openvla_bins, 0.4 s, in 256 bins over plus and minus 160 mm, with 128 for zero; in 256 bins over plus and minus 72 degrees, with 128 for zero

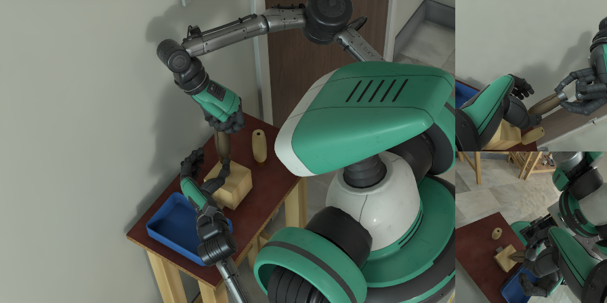R -15 -61 1641, -7 59 81, 97 23 -8, 21, tips 15 29 124, 24 64 125, 6 66 125, -10 43 56, -22 42 51. L -34 16 1665, 42 -73 54, 90 28 -32, 48, tips 15 -15 124, 21 -78 126, 4 -79 125, -12 -79 122, -27 -81 109. Base. Camera 1493, -9 -62 -78

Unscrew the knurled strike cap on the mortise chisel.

128 128 128 128 128 128 56 129 116 131 129 132 129 128 135 130 129 128 128 128 128 128 128 128 128 128 128 128 128 128 128 128 128 128 128 128 128 128 128 128 128 128 128 128 128 128 128
